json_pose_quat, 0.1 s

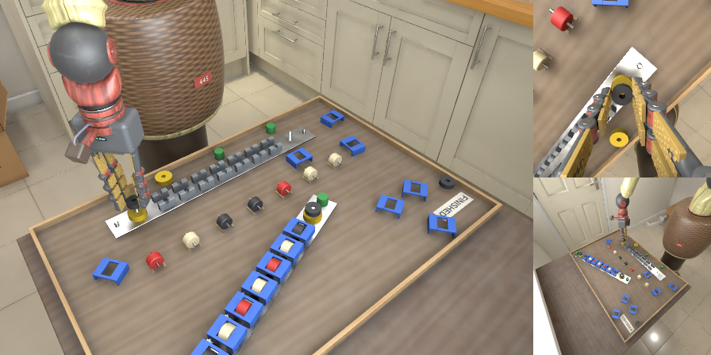R 401 -379 65, 0 1 -100, -88 -47 0, 28. Base. Camera 940 -641 599, -48 57 -67, 78 63 -2
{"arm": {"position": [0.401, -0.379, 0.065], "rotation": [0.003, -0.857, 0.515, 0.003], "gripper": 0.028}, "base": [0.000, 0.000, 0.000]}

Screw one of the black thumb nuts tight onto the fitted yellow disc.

{"arm": {"position": [0.401, -0.379, 0.060], "rotation": [0.002, -0.857, 0.515, 0.002], "gripper": 0.018}}
